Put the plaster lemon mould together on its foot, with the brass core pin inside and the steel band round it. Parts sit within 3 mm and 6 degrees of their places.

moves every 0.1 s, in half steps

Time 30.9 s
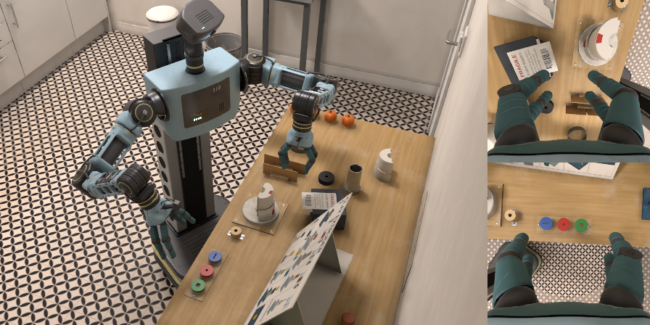C542 R445782485547587483466500406112t519434631i519566631m481566631r481434631e373776538 L538777556492598482405498530054t518535631i519465631m481465631r481535631e564754631

L634500563510494497500e532482579
L636504563510494497500e526482577
L636506563508492497500e521484568
L636510563508494497500e515496561
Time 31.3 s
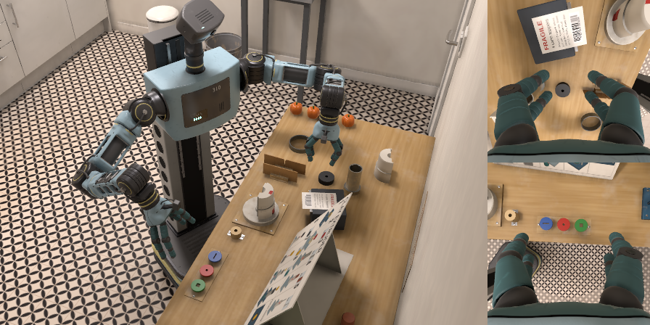C542 R445782485547587483466500406112t519434631i519566631m481566631r481434631e372776538 L560777566494599486404498527054t518535631i519465631m481465631r481535631e569752643

L634512563508494497500e511498549
L634514563508494497500e508498540
L634516563508494497500e506496534
L634518563508494497500
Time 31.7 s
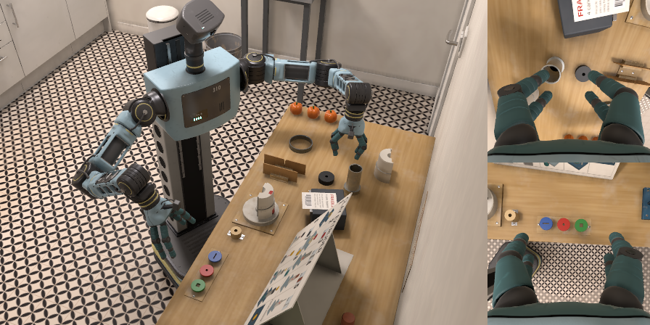C542 R445782485547587483466500406112t519434631i519566631m481566631r481434631e372776538 L582780576495599490403497523054t518535631i519464631m481465631r481535631e570751652

L633520562508492495500
L633524560508492495500
L631528559508492495500
L631532559508492495500
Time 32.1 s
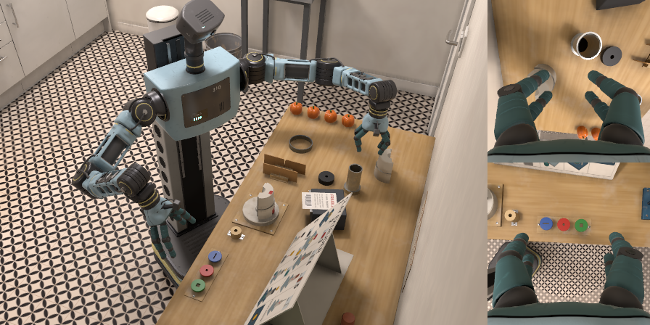C542 R445782485547587483466500406112t519434631i519566631m481566631r481434631e372776538 L604784586496600494402498519054t518535631i519464631m481465631r481535631e571751654

L616536554511492494500
L592538544511492494500
L561534530509494493500
L533522515
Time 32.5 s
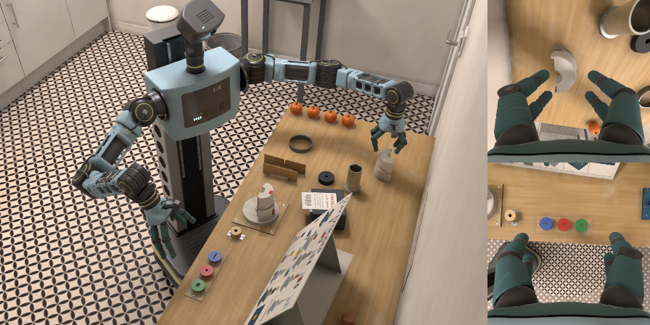C542 R445782485547587483466500406112t519434631i519566631m481566631r481434631e372776539 L619790593499600499401499515054t518535631i519464631m481465631r481535631e570750650

hold
hold
hold
hold
hold
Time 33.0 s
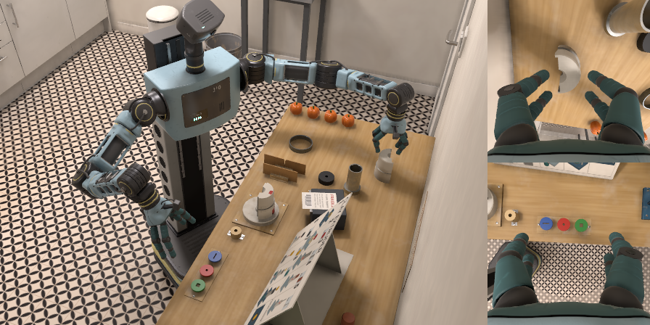C542 R445782485547587483466500406112t519434631i519566631m481566631r481434631e372776538 L620790593500600500401500515054t518535631i519464631m481465631r481535631e570751649

hold
L496498500
hold
hold
L497500501
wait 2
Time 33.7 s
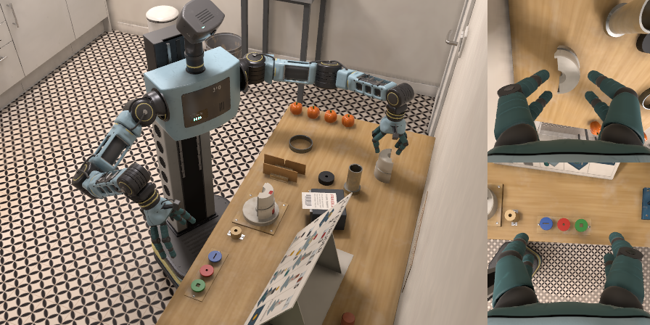C542 R445782485547587483466500406112t519434631i519566631m481566631r481434631e372776538 L620791592500600500401500515054t518535631i519464631m481465631r481535631e570751649

L497514501
L496530500500498500500
L496542500
L497544501
